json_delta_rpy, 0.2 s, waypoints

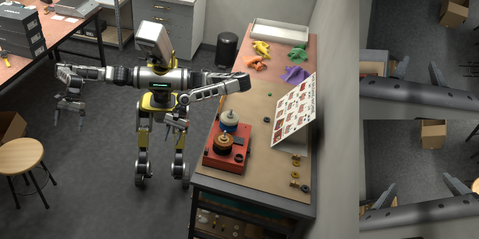R 441 -399 222, 55 -15 -82, -25 -97 0, 110. L 452 77 168, 51 -25 -82, -44 -90 0, 49. Base. Camera 1469 120 1232, -74 0 -67, -3 100 3

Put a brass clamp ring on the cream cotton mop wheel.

{"right": {"position": {"x": -0.3, "y": 0.1, "z": -0.4}}, "left": {"position": {"x": 7.5, "y": 51.8, "z": 18.3}, "rotation": {"roll": 0.4, "pitch": 0.3, "yaw": 4.7}}}
